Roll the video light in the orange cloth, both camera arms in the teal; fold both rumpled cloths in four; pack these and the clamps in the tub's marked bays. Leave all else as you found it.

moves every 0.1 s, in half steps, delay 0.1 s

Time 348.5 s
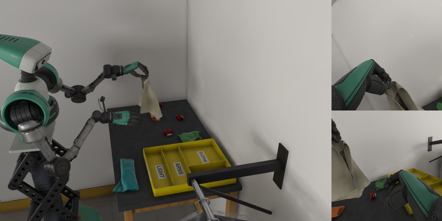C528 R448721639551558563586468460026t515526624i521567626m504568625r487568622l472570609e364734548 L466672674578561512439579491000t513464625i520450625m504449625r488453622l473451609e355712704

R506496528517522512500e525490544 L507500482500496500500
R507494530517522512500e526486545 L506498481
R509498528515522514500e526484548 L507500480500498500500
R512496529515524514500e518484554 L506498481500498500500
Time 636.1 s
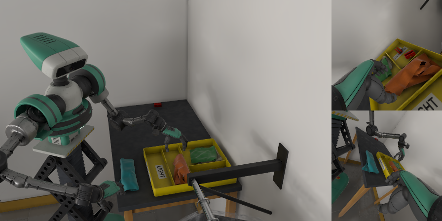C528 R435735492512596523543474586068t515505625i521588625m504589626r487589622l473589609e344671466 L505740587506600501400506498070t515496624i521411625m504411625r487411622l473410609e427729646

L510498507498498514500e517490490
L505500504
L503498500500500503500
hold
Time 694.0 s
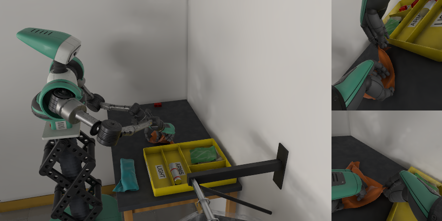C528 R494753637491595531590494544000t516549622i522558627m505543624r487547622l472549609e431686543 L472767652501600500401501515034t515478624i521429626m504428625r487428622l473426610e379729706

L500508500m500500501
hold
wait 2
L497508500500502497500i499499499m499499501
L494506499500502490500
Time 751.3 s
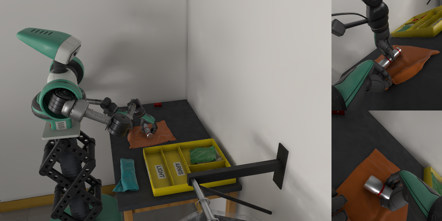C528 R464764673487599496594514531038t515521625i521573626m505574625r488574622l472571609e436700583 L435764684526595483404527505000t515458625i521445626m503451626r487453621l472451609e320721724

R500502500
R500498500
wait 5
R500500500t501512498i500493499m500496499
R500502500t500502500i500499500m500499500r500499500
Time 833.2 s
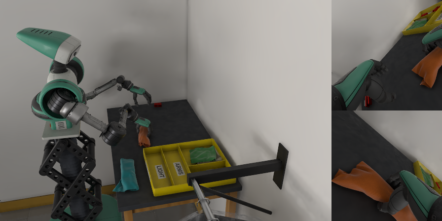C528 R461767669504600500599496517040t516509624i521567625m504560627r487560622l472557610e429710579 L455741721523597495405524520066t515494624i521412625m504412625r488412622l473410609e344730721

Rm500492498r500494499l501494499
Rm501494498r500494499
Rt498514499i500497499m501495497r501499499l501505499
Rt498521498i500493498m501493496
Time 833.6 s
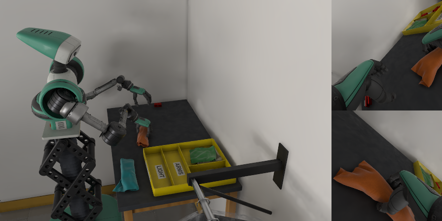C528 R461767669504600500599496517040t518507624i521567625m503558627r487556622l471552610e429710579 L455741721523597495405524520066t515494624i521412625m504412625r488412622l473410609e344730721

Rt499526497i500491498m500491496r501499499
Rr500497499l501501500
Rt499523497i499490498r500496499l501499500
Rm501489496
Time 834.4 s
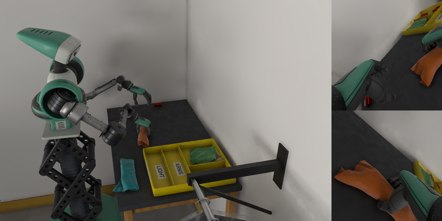C528 R461767669504600500599496516035t518511624i521566626m503558627r487557623l472557609e429710579 L455741721523597495405524520066t515494624i521412625m504412625r488412622l473410609e344730721

Rt498514499r500495499
R500496500
hold
hold
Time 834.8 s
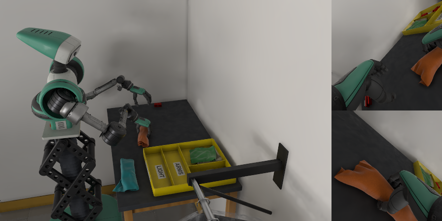C528 R462767669504600500599496516036t518511624i521565626m503558628r487556623l472556610e429710579 L455741721523597495405524520066t515494624i521412625m504412625r488412622l473410609e344730721

R497494500
R499490498
R500486500
R500486500
R500484500t498516499
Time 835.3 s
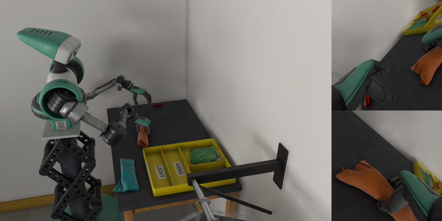C528 R461765669504600500599496516036t518511624i521565626m503558628r487556623l472556610e429710579 L455741721523597495405524520066t515494624i521412625m504412625r488412622l473410609e344730721

R500482500t498517498i500493498m501491496
R500482500t498519498i500492498
R500486500t498521498i500491498m501490496e506492498
Rt498523497i500491497e506492498
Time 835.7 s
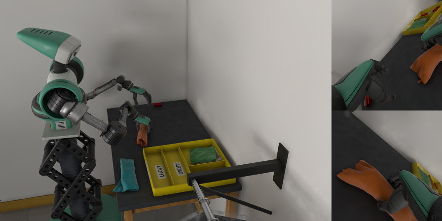C528 R461763669504600500599496517035t518511624i521565626m504558628r487556623l472556610e430709579 L455741721523597495405524520066t515494624i521412625m504412625r488412622l473410609e344730721

Rt498525497i499490497m501489495
R497498500l501498499
hold
Ri500490497r501494498
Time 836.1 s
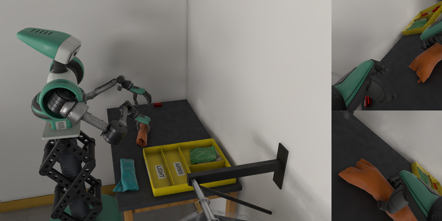C528 R462762669504600500599496516034t518512624i521565625m504557628r487556623l472556610e430708579 L455741721523597495405524520066t515494624i521412625m504412625r488412622l473410609e344730721

hold
hold
Rr501495498
hold
hold
R500498500
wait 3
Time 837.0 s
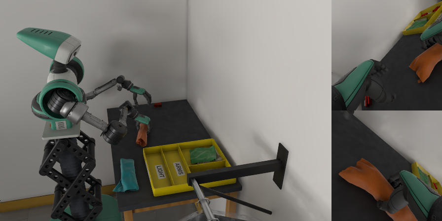C528 R461762669504600500599496516034t519512624i521564625m504557627r487556623l472556609e430708579 L455741721523597495405524520066t515494624i521412625m504412625r488412622l473410609e344730721

R500484497
R501470492501496502500
R506458485502494499500
R509456478502494499500
R510460470500494500500
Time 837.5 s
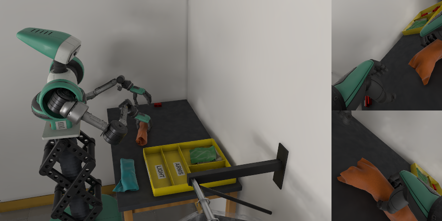C528 R462758668503600501598496519034t519512624i521565625m504557627r487556623l472556609e431707576 L455741721523597495405524520066t515494624i521412625m504412625r488412622l473410609e344730721

R512466463
R515472456500494500500e506480451
R517476450500494500500l501499500e504478445
R516480445500494500500e498478441
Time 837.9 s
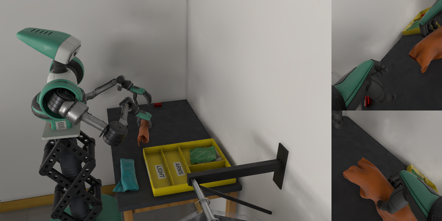C528 R464751660504600501597496522034t519512624i521564625m504557627r487556623l472556609e432704568 L455741721523597495405524520066t515494624i521412625m504412625r488412622l473410609e344730720

R516484445501494502500e494482442
R516490445500494500500e491484444
R516494448498496501500l500498499e490484447
R514494449498496501500
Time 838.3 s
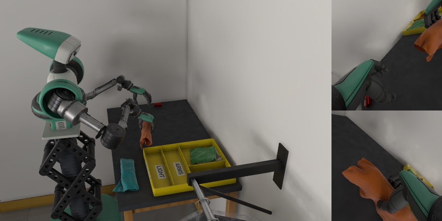C528 R468748649504600502596496526034t519512624i521565625m504557628r487556623l472556610e431700556 L455741721523597495405524520066t515494624i521412625m504412625r488412622l473410609e344730720

R514494449
R513496448500498500500
R513496448500496500500
R516496448
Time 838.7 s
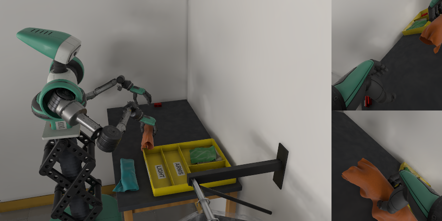C528 R471748639503600501596497529034t519512624i521565625m504557627r487556623l472556609e429697547 L455741721523597495405524520066t515494624i521412625m504412625r488412622l473410609e344730720

R516496448500496500500
R513496448
R515496446500496500500
R515496446e479472458
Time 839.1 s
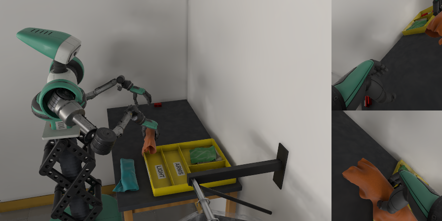C528 R474747629503600501595497531034t519512624i521565625m504557627r487556623l472556609e424693537 L455741721523597495405524520066t515494624i521412625m504412625r488412622l473410609e344730720

R515496446500496500500
R513496448
R514496449500498500500
R514498449500498500500
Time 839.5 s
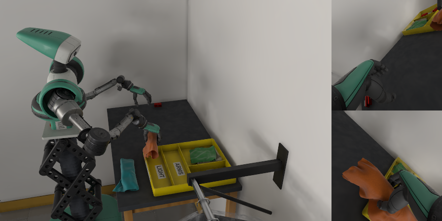C528 R477747617503600501594496533034t519512624i521565625m504557627r487556623l472556609e419688529 L455741721523597495405524520066t515494624i521412625m504412625r488412622l473410609e344730720

R515498446500496500500
R515498446
R515498446
R513498448
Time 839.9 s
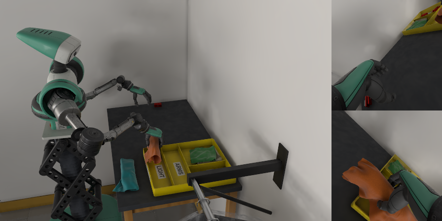C528 R480747607503600501593496535034t519512624i521565625m504557627r487556623l472556609e414684523 L455741721523597495405524520066t515494624i521412625m504412625r488412622l473410609e344730720

R513498448500498500500
R514498449
R514500449
R513500448500498500500
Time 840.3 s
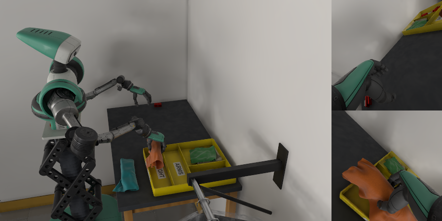C528 R483747596503600502593496536034t519512624i521565625m504557627r487556623l472556609e409680519 L455741721523597495405524520066t515494624i521412625m504412625r488412622l473410609e344730720

R513498448
R513498450
R512500456
R509500466
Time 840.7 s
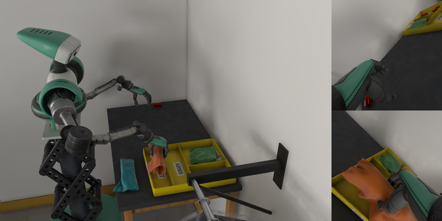C528 R485748586503600502593496537034t519512624i521565625m504557627r487556623l472556609e405677515 L455741721523597495405524520066t515494624i521412625m504412625r488412622l473410609e344730720

R506498475500498500500
R503496488
R501498494
hold
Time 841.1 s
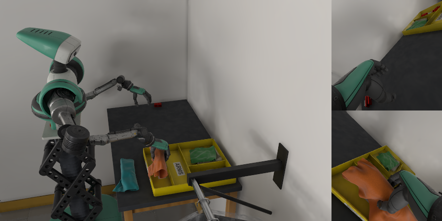C528 R487748580503600502592496538034t519512624i521565625m504557627r487556623l472556609e403676514 L455741721523597495405524520066t515494624i521412625m504412625r488412622l473410609e344730720

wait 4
R500496500
hold
hold
R507496502500500497500
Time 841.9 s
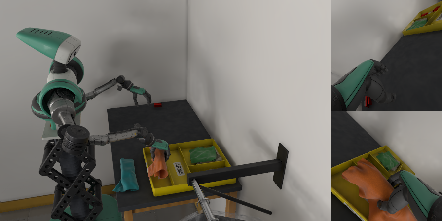C528 R487748580503600502592496538034t519512624i521565625m504557627r487556623l472556609e403676514 L455741721523597495405524520066t515494624i521412625m504412625r488412622l473410609e344730720

R516494505501498494500
R526492505502498489500
R533490508504498485500
R536492508504498485500
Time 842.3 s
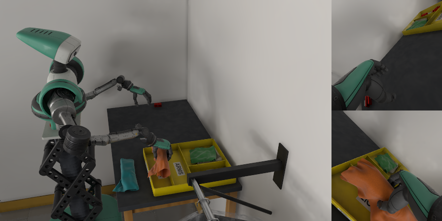C528 R491747581509600503592491539034t519512624i521565625m504557627r487556623l472556609e404676515 L455741721523597495405524520066t515494624i521412625m504412625r488412622l473410609e344730720

R536492511504496485500
R536494508502496483500
R537496510504498482500
R539498508503498480500e516510511
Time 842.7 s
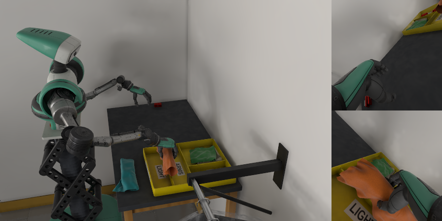C528 R499747582519598505589480541034t519512624i521564625m504557627r487556623l472556609e406679516 L455741721523597495405524520066t515494624i521412625m504412625r488412622l473410609e344730720

R540498510503498480500
R542500509503498480500
R540502507504500479500
R533504508504498479500
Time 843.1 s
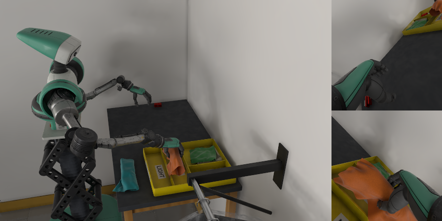C528 R508747584532594508585467541034t519512624i521564625m504557627r487556623l472556609e409682519 L455741721523597495405524520066t515494624i521412625m504412625r488412622l473410609e344730721

R528504507506498481500
R521510504504500485500
R512520503502500489500
R507522502501500492500
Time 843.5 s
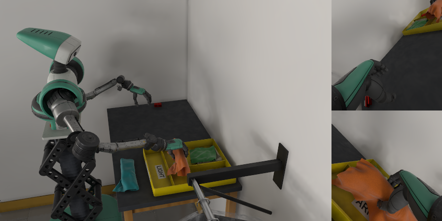C528 R514749585544589510580456541034t519512624i521564625m504557627r487556623l472556609e410688521 L455741721523597495405524520066t515494624i521412625m504412625r488412622l473410609e344730721

R504520502502500493500
R501512502
hold
R500496500499500498500
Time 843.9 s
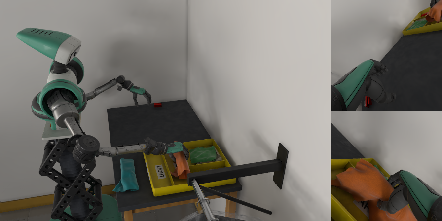C528 R515753586547588511579453540033t519512624i521564625m504557627r487555623l472556609e409694523 L455741721523597495405524520066t515494624i521412625m504412625r488412622l473410609e344730721

hold
hold
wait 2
R490498497
R480498497
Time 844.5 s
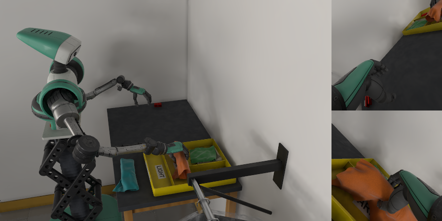C528 R515753586547587511578453540033t519512624i521564625m504557627r487555623l472556609e409694523 L455741721523597495405524520066t515494624i521412625m504412625r488412622l473410609e344730721

R471498494
R467496492
R464498492
R464498492
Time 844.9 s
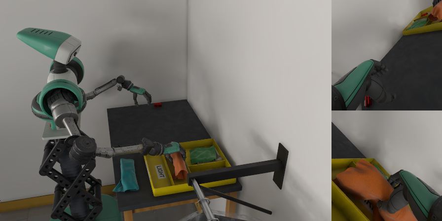C528 R511753585547587511578453540033t519512624i521564625m504557627r487555623l472556609e405693521 L455741721523597495405524520066t515494624i521412625m504412625r488412622l473410609e344730721

R464498492
R464498492500500503500
R462498493
R465498494500500503500
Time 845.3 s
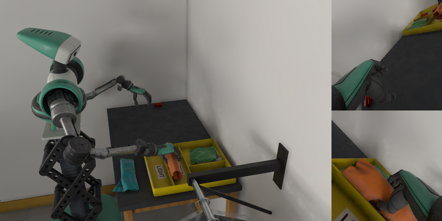C528 R503753583547588511578453540033t519512624i521564625m504557627r487555623l472556609e401692518 L455741721523597495405524520066t515494624i521412625m504412625r488412622l473410609e344730721

R464500495500500503500
R467500492499500506500
R467506492497500510500
R470510493497500512500
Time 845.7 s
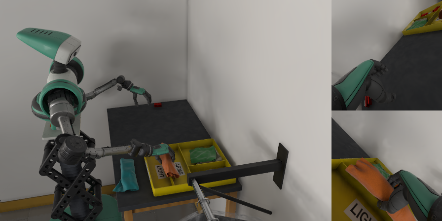C528 R496753582545589510579455541033t519512624i521564625m504557627r487555623l472556609e397688515 L455741721523597495405524520066t515494624i521412625m504412625r488412622l473410609e344730721

R471516494496500515500
R474518495496500518500
R476520495495500524500
R478518494495500526500
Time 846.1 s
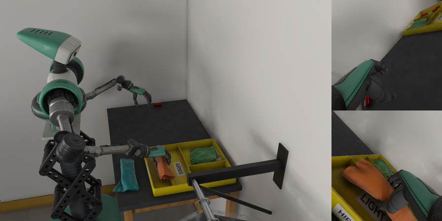C528 R490757581536593508584464541033t519512624i521564625m504557627r487555623l472556609e397684513 L455741721523597495405524520066t515494624i521412625m504412625r488412622l473410609e344730721

R482516496495500526500
R485516496495500526500
R489512498495500524500
R493508500496500518500
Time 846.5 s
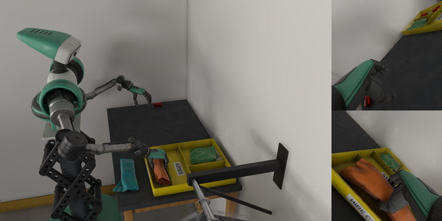C528 R486761580521598505588479542033t519512624i521564625m504557627r487555623l472556609e399682514 L455741721523597495405524520066t515494624i521412625m504412625r488412622l473410609e344730721

R496504501497500510500
hold
hold
R500496500
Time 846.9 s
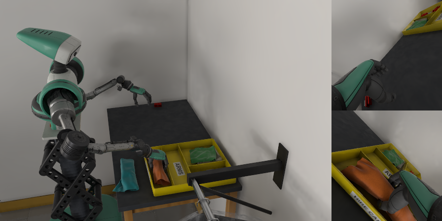C528 R485763579510599503590490543033t519512624i521564625m504557627r487555623l472556609e401683515 L455741721523597495405524520066t515494624i521412625m504412625r488412622l473410609e344730721

hold
R500498500
R498500501
R498502501
R497502500
R499504498
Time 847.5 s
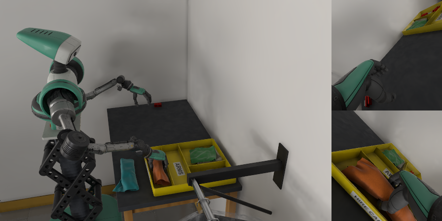C528 R485764579510599503590489543033t519512624i521564625m504557627r487555623l472556609e401683515 L455741721523597495405524520066t515494624i521412625m504412625r488412622l473410609e344730721

R497504500
R498504501
R498502501
R498502501
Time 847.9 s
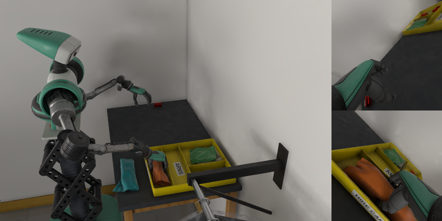C528 R484765579510599503590489543033t519512624i521564625m504557627r487555623l472556609e401684515 L455741721523597495405524520066t515494624i521412625m504412625r488412622l473410609e344730721

R497502500
R497502500
hold
hold
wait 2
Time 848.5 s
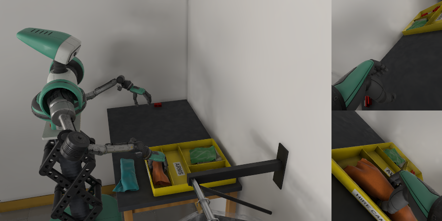C528 R484766579510599503590490543033t519512624i521564625m504557627r487555623l472556609e401684515 L455741721523597495405524520066t515494624i521412625m504412625r488412622l473410609e344730721

R497498500
Rt497519498i500495499m500497497r501501499l500504501
R496498498t497511499i500504500m500510500r501508499l499513501
R496496498t496505500i500511500m500522500r501519499l501521500
R494496499t497502500i500511500m500517498r501516499l501517499
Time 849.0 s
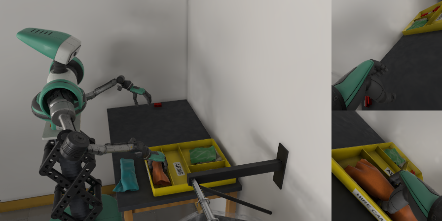C528 R483766579510599503590490543034t517514624i521567626m504560627r487559623l471561610e401684515 L455741721523597495405524520066t515494624i521412625m504412625r488412622l473410609e344730721

R497494500i500509499m500515497r501512498l501510499
R497494500i500504500m500511498r500509499l500505499
R497494500t500495500i500501500m500511499r499510499
R496492501t500493500i500498500m500511500r499509500l500501500
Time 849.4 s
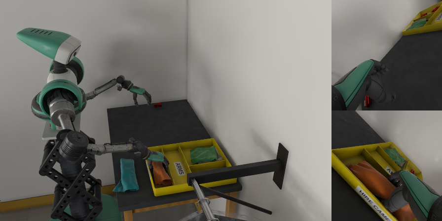C528 R482765579510599503590490542039t515521624i521579625m504572624r488573621l472578609e400683514 L455741721523597495405524520066t515494624i521412625m504412625r488412622l473410609e344730721

Rt501491500i500498500m500511500r499509500
R497494500t501489500
Rt501487500m499510501r499509501
Rt502486500
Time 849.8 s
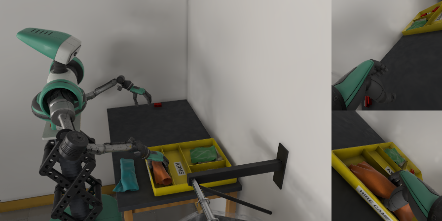C528 R482765579510599503590490542038t514523624i521578625m505576624r488576621l472580609e400682514 L455741721523597495405524520066t515494624i521412625m504412625r488412622l473410609e344730721

Rt502485500m499511501
Rt503483500i500498500m499511501r499509501
Rt503482500
Rt504481500m499511502r498510501
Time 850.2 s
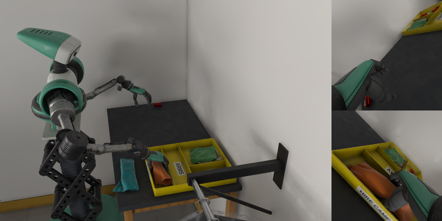C528 R482765579510599503590490543039t513523624i521578625m504576624r488576621l472580609e400682514 L455741721523597495405524520066t515494624i521412625m504412625r488412622l473410609e344730721

Rt504480499m498512502r498510500
Rt505480499
Rt505480499r498511500
Rt505479499m498514501r498513500
